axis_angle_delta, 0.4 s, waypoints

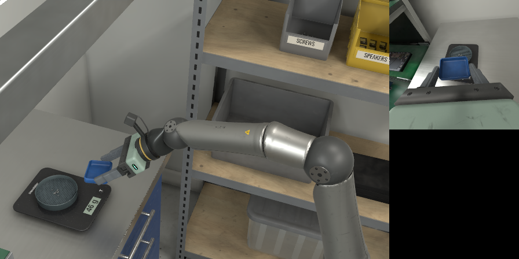R 683 -42 153, 77 27 -57, 26 -96 -11, 74. Camera 256 741 1065, 19 -73 -66, -95 -30 7

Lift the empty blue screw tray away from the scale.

position: -0.2 0.0 0.0; rotation: -0.76 -0.24 0.60 7.5; gripper: 6.5
